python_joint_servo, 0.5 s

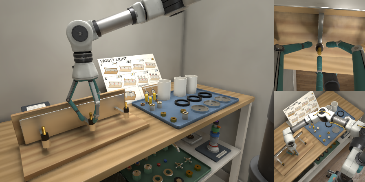R joints 79 10 -103 67 -95 72 5, 545 67 100, 0 0 -100, -58 -81 0, 42, tips 0 -28 199, 23 14 200, -24 14 200. Torso joints 515. Base. Camera 36 349 369, 66 -69 -30, -73 -68 -3
arm.servo_j([1.382, 0.174, -1.802, 1.173, -1.654, 1.256, 0.086])
arm.gripper.move(0.042)
arm.move_thumb(0.000, -0.028, 0.199)
arm.move_index(0.023, 0.014, 0.200)
arm.move_middle(-0.024, 0.014, 0.200)
torso.move(0.515)
base.move(0.000, 0.000, 0.000)

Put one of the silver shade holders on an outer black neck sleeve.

arm.servo_j([1.472, 0.354, -1.785, 1.420, -1.631, 1.315, 0.032])
arm.gripper.move(0.099)
arm.move_thumb(0.000, -0.056, 0.200)
arm.move_index(0.049, 0.028, 0.200)
arm.move_middle(-0.049, 0.028, 0.200)
